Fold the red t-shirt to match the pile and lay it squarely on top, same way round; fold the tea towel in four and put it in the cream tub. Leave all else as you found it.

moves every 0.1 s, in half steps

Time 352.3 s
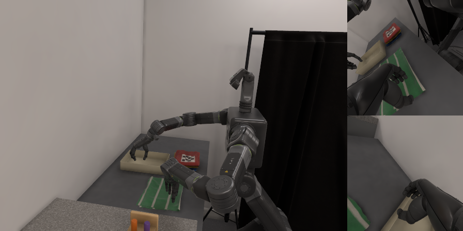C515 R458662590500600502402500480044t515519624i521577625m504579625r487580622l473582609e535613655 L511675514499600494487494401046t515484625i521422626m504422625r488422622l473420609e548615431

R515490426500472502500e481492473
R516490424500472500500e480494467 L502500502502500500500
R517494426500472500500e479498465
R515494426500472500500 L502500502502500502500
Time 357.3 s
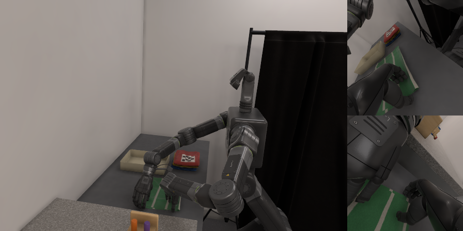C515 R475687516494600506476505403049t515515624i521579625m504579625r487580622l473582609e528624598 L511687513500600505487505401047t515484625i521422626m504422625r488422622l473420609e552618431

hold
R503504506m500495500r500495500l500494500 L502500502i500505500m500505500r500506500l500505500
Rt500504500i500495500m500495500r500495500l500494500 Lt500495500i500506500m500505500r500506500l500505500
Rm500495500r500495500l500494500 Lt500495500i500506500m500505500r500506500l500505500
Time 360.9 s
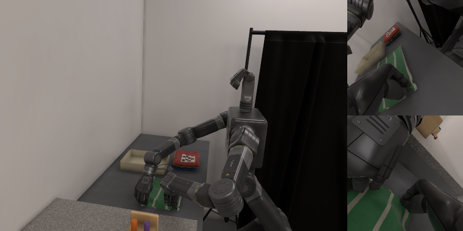C515 R475687517494600506476505403000t513546623i521549625m504546625r487547622l473549609e528625599 L512687514500600505487505401000t514462625i522450625m503450625r487453622l472451609e551617431

R501504506
R501504508
L503502504
R501504508
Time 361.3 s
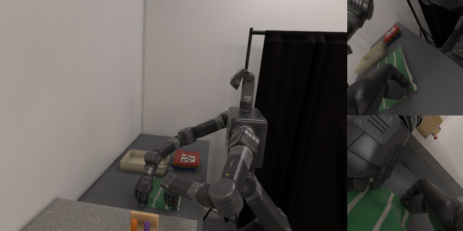C515 R475687517494600506477505403000t513546623i521549625m504546625r487547622l473549609e528625600 L512687514500600505487505401000t514462625i522451625m503450625r487453622l472451609e551617431

hold
R501504508
hold
hold
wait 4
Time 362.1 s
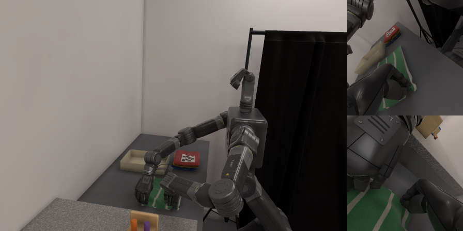C515 R476687518494600506477505403000t513546623i521549625m504546625r487547622l473549609e527625600 L512687514500600505487505401000t514462625i522451625m503450625r487453622l472451609e551617431

R500498508e496492503 L501498504
R500494508 L501492504
R500484508 L501484506
R501476508 L501478506
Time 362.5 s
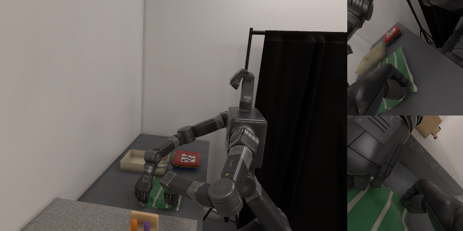C515 R475685519495600507476505403000t513546623i521550625m504546625r487547622l473549609e527624601 L512685514500600505487505401000t513460624i522450625m503449625r487453622l472451609e551617431

R501472508 L501474506
R503474507 L501474506m502510495
R501474508 L501474508
R502474510t501496501i500501500m500505501r500504500l500504500 L502474510
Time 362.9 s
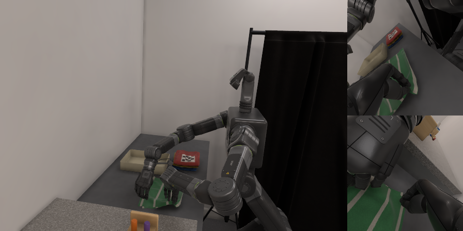C515 R475680520495600507476505403000t514546623i521550626m504546625r487547622l473549609e525621604 L511680516500600505487505401000t513460625i522450625m506449626r487453622l472451609e551616431

R502474512m499505501 L502474510i496522489
R502476512t500496500i501501500m499505501 L502476510
R500478510t500502498i501497499m499502500 L502478510
R501480508t500502499i500498500 L502482510
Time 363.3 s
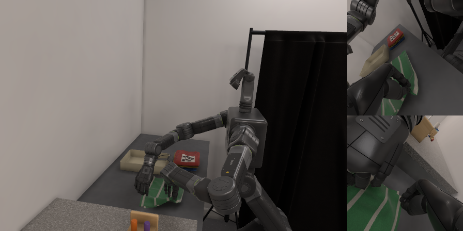C515 R475676522495600507476505403000t514543623i522551626m503551626r487551622l473553609e525619607 L511676517500600505487505401000t513460625i522451625m506449626r487453622l472451609e550615431

R501484508t501503499i500498499 L501486508
R503490507i499498499 L501488506
R503494504t501503499m501499500
hold
